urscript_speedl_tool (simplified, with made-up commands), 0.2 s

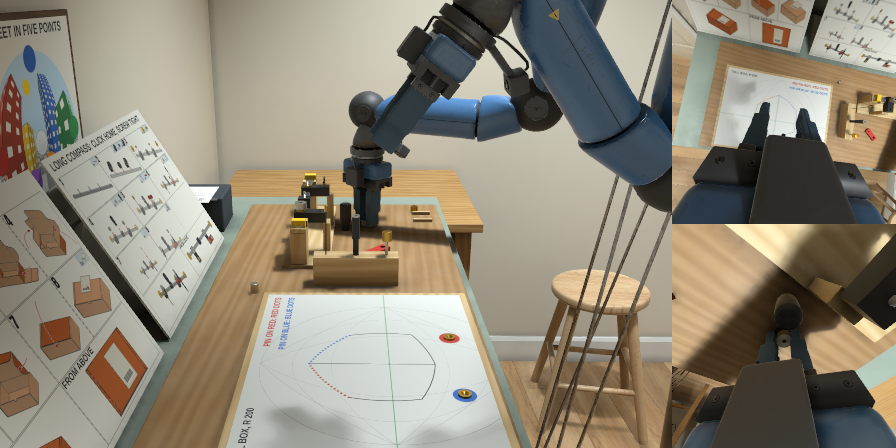R 60 447 1352, 0 100 0, -69 0 73, 21. L 56 155 774, -59 81 2, 3 0 100, 40. Base. Camera 475, 0 32 95, 100 1 0

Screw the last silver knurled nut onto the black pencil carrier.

right: speedl(in_tool([0.000, 0.001, -0.040, 0.00, 0.00, 0.00]), a=5)
right: rq_move(255)
left: speedl(in_tool([0.000, 0.000, 0.000, 0.00, 0.00, 0.00]), a=5)
left: rq_move(147)
set_base([0.000, 0.000, 0.00])
